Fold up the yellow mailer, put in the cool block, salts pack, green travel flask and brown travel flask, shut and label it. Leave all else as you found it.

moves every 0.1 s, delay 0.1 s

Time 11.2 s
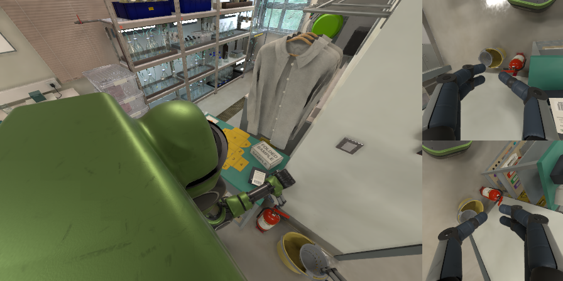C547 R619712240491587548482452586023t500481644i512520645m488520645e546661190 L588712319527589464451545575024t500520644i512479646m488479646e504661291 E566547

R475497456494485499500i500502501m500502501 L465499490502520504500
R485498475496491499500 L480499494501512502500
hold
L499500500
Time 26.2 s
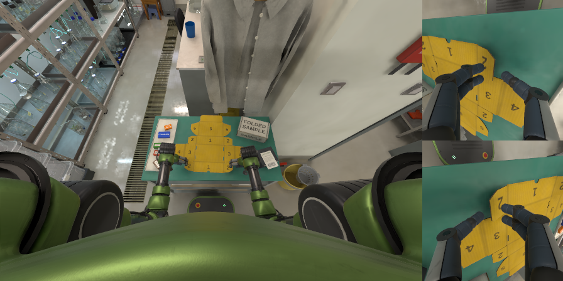C563 R537731316455589502411455505030t500476646i512523647m488523647e554656231 L450731320545589498411545504030t500524646i512477646m488477646e443657236 E500563

R489497500500500498500 L511496499
R489498500 L511497499500500501500
R492499499 L508499498
R493501499 L507501498
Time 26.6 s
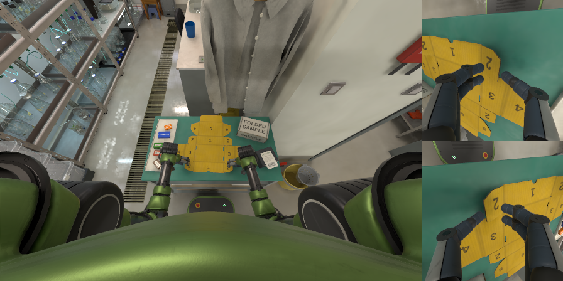C563 R534731316456590502410456505030t500476646i512523647m488523647e555657232 L454730320544590498410544504030t500524646i512477646m488477646e443657236 E500563

R492502499 L509502498
R490503499 L510503499
R491503500 L510503499
R494500500500500503500 L506500499500500497500
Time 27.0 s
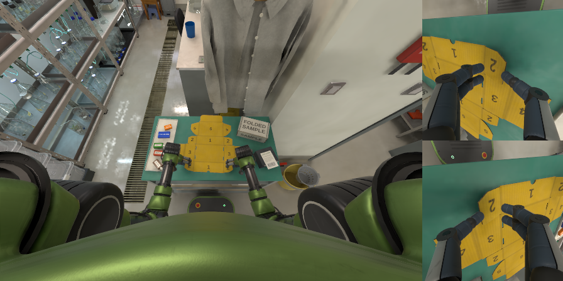C563 R531732316457590502410457505032t500475646i512523647m488523647e555657233 L456731320544590497410544504031t500525646i512477646m488477646e442657236 E500563

R496496500500500505500 L504496499500500495500
R495490499500500501500t500505499 L505490499501500499500t500495499
R490484500500500494500t500506499 L510485498501500506500t500494499
R480479500500500490500t500507499 L519479498501500510500t500494499
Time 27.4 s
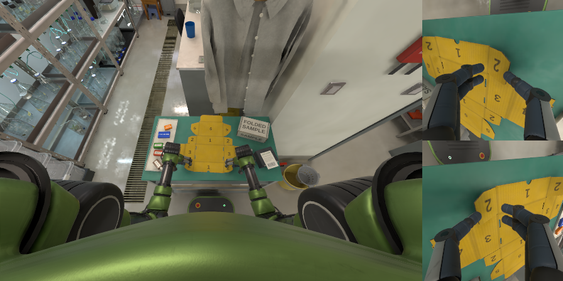C563 R530730316456590502411456505035t500472646i512523647m488523647e555657233 L458729320545589498411545504033t500527646i512477646m488477646e442657236 E500563

R471477501500500490500t500507499 L529477498500500511500t500494499
R464481501500500493500 L536482498500500508500
R464489501500499496500t500506499 L535489498500500505500
R485498500t500504499 L513497499500500501500
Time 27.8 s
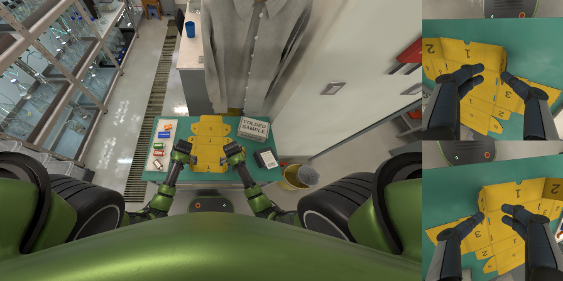C563 R520722317467594502406467505029t500478645i512523647m488523647e556657237 L468723320533594499406533505028t500522645i512477646m488477646e441657237 E500563

R511505499500500502500t500501499 L488504500500500498500t500499500
R531510497500500506500t500499500 L469509500500500494500
R539515496500500509500t500497501 L462514500500500491500t500502500
R543521496500500510500t500495502 L457521500500500490500t500503501
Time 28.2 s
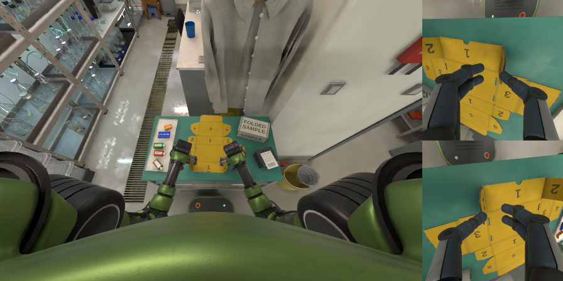C563 R524724317464593502407464504025t500481644i512523647m488523647e556657236 L464724320536593498407536505026t500520645i512477646m488477646e441657237 E500563

R544524496500500509500t500496501 L456524501500500491500
R531517498 L468517501t500502501
R516509498501500502500 L484508500500500498500
Lt500501500
